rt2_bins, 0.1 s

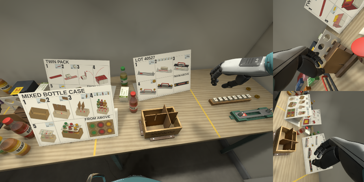R 405 -305 369, 30 -16 -94, 61 79 6, 14, tips 15 32 125, 24 61 125, 7 61 126. L 409 725 151, -4 31 -95, -99 -13 0, 14, tips 15 -33 125, 24 -61 125, 6 -61 125. Base. Head 0 48. Camera 111 0 650, 67 0 -74, 0 -100 0

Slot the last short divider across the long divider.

0 128 128 128 128 128 128 217 128 128 128 128 128 128 128 128 128 128 128 123 128 128 128 218 128 128 128 128 128 128 128 128 128 128 128 128 128 128
